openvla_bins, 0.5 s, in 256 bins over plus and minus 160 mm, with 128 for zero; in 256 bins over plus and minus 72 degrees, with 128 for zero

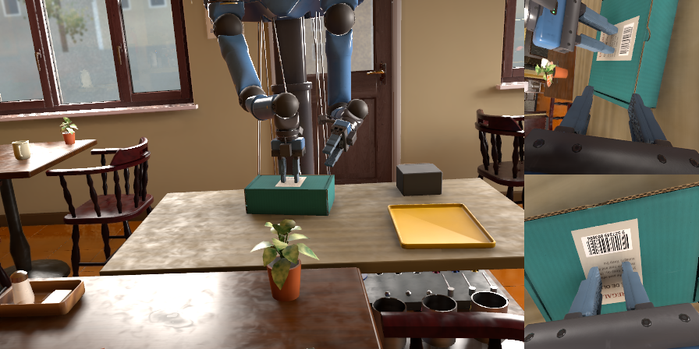R 85 11 1449, 7 96 26, 96 0 -27, 30. L 212 -56 1499, -49 73 -48, 21 63 75, 49. Base. Camera 484, -7 -96 -26

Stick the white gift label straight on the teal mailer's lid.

128 131 129 128 128 128 81 153 121 122 135 127 126 255 128 128 128
